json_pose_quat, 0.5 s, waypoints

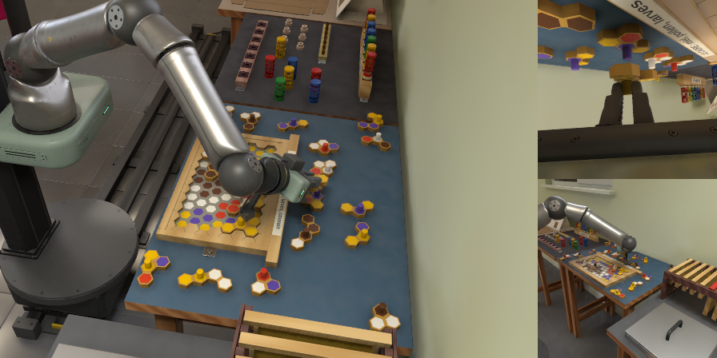R 718 -192 75, 56 65 -51, -76 65 -1, 11. Base. Camera 700 -995 779, -7 74 -67, 99 14 6
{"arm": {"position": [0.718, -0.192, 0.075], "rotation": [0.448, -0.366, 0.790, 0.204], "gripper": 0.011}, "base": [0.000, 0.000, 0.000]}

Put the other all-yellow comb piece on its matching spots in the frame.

{"arm": {"position": [0.632, -0.088, 0.069], "rotation": [0.369, -0.577, 0.651, 0.326], "gripper": 0.000}}
